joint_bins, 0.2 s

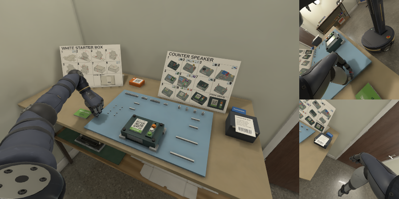R joints -11 130 22 114 104 -52 43, 500 -304 312, 0 0 -100, 100 0 0, 96, tips 15 -12 123, 21 106 124, 4 106 125, -13 107 122, -28 104 102. L joints 50 63 -34 38 96 -109 -120, 433 596 32, 0 0 -100, 2 100 0, 0, tips 15 -37 124, 17 -55 125, 7 -44 68, -9 -40 60, -21 -39 55. Torso joints 633. Base. Head 33 37. Camera 123 47 558, 67 43 -60, 54 -84 0

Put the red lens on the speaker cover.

128 128 128 128 128 128 128 255 128 128 128 128 128 128 128 128 128 128 128 128 128 128 128 129 129 129 130 129 127 130 0 128 128 128 128 128 128 128 128 127 127 128 126 128 128 127 128 128 128 128 128 128
